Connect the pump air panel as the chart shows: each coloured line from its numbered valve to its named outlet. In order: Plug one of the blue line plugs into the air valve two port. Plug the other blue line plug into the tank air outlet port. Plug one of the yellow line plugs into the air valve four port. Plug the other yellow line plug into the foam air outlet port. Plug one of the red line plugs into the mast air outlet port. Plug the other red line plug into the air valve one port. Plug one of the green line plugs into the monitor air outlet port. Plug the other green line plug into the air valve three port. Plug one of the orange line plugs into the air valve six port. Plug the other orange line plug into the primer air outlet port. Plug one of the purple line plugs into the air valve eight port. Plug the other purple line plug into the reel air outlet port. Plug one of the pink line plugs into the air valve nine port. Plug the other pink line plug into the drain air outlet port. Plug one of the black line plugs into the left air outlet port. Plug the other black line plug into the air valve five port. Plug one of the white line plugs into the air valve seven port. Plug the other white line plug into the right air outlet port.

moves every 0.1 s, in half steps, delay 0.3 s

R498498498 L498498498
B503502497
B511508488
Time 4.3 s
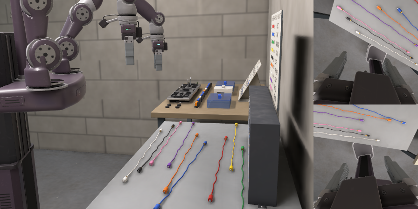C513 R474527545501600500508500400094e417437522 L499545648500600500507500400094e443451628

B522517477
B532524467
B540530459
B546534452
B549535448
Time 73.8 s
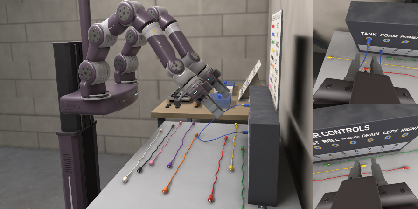C513 R553573534567570475473491404029e474483573 L577573621571570493473517405029e499482655

B528458499
B524464499
B517475500
B508488500
hold
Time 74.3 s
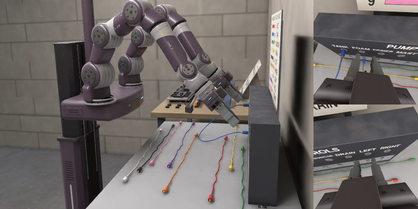C513 R562575508566571476473492404029e481483551 L586574595571570493473518405029e506482633

hold
hold
hold
hold
hold
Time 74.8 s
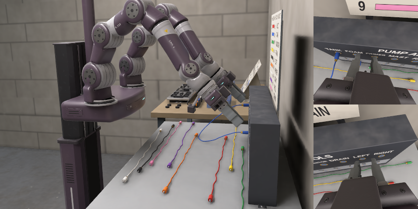C513 R563573505567570475473491404029e483483543 L586573592571570493473517405029e508482626

hold
hold
hold
R496504507500508500500 L497500519498492501500
R493512514500518500500 L498502538498484501500
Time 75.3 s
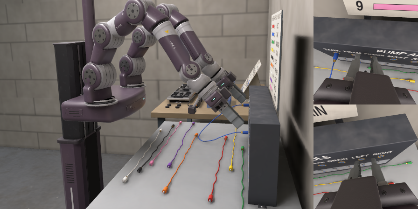C513 R563574504567570475473491404029e484483543 L587574591571570493473518405029e509482626

R489514522500520500500 L496502547498480501500
R487514528502522499500 L493504553498478501500
R487520530502528499500 L494506564498474499500
R485526529500534500500 L496506569496468499500
R483530529500536500500 L497508575496466501500
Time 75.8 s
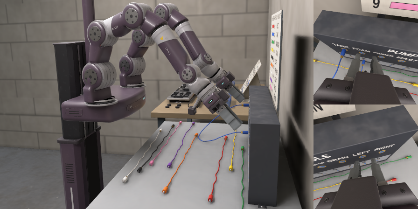C513 R562577507564570468462492408029e481487547 L586574598571570500484516403029e508482627

R483528531502538499500 L496508580496464501500
R486528533502538499500 L497508582496464499500
R486528533500538500500 L499508581496464499500
R490528532499538498500 L502512578498464499500
R494528531501538498500 L506518577498462499500
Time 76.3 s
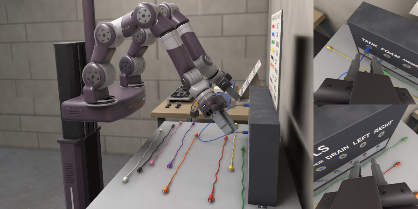C513 R559584515551571451435494425029e490486554 L586577618569570518514512402029e510481631

R496530530501538498500 L508522577498462499500
R498528530499538498500 L509522574497464497500
R500528531499538498500 L512524576497464497500
R502528531499538498500 L513524573497464497500
R503530528501538498500 L517526572497464497500
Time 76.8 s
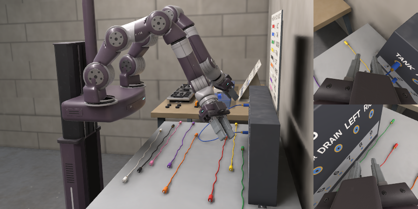C513 R557593524531570436412496452029e500493563 L588581639560571538546508412029e515484635

R507528527501536498500 L520530569497464497500
R509528527499536498500 L520540569497464497500
R512530528499538498500 L522550569497466497500
R513530527499536498500 L523564564499468496500
R515532527499536498500 L522576558499470496500
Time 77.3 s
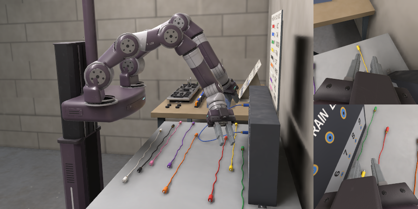C513 R559601532508570430401498486029e510505571 L593590659546571554573504432029e525492640

R515540525499536498500 L520584551498474494500
R512542524501532498500 L515578542498478494500
R506526513501520498500 L508548523499488496500
R501508502499506498500
hold
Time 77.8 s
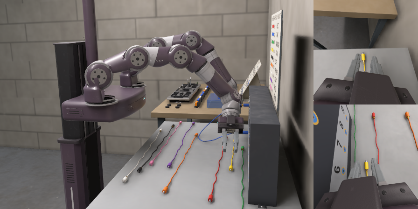C513 R563611539484570431402499521029e518524575 L599610675530571564590501456029e538511646

R495496497
hold
hold
L499500498
L501498496
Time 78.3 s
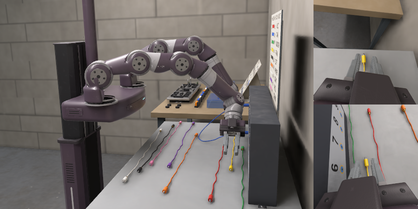C513 R564613540481571432404500527029e519531576 L600614677529571564591500459029e541518647

hold
hold
hold
R496522491 L499508504500488500500
R495542483499502498500 L498520507501478502500
R498532486 L498526507501474502500
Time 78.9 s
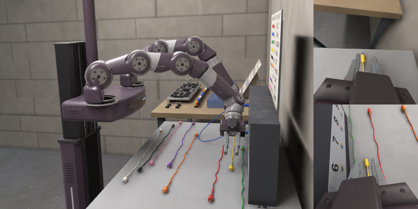C513 R564613540481571432404500527029e519531576 L601614676529571564591500459029e541518647

R498512494 L498526507500476500500
R495516497 L498530509500486500500
R493528496 L498532509
R495528495 L497528505
R497520497 L498520501
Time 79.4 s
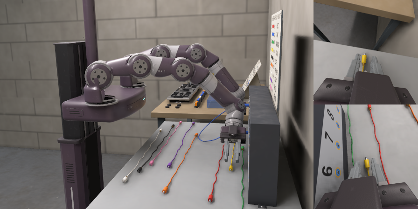C513 R564619538481571432404500527029e520537574 L601619678517571569597501476029e544528647

R498510499
R498504499
hold
hold
hold
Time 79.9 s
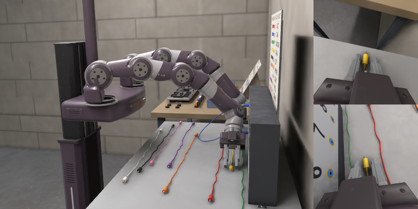C513 R563625537481570431404501528029e520542574 L601626679515571569597501478029e544535647

R498504499502500501471 L498500499500500500471
hold
hold
hold
R492500502500498500500 L496494499500500500500
R489474521500490500500 L486460485500504500500
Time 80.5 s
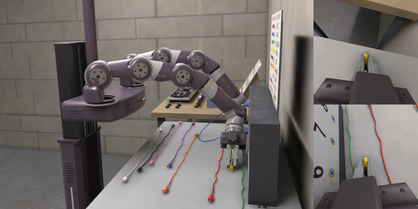C513 R564625537481571432404500528012e520543574 L601626679516571569597500477012e544535647

R486446541501482502500 L477422469500510500500
R487444543502476499500 L471400462500514500500
R485462537502470499500 L471398462501518502500
R489480528501468502500 L473402462501524504500
R492488525501468502500 L477408459501530502500
